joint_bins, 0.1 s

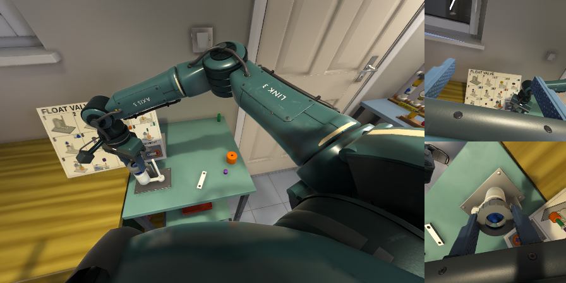R joints 99 3 -111 75 -76 73 -63, 480 34 128, 0 -1 -100, 75 66 -1, 46. L joints 29 66 58 131 -79 90 20, 285 355 565, 92 -39 -7, -39 -92 -1, 110. Torso joints 406. Base. Head -30 45. Camera 99 -41 535, 61 -35 -71, -50 -86 0

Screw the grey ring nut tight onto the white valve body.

128 128 127 129 127 126 130 86 128 128 128 128 128 128 128 255 128 128 128 128 128 128
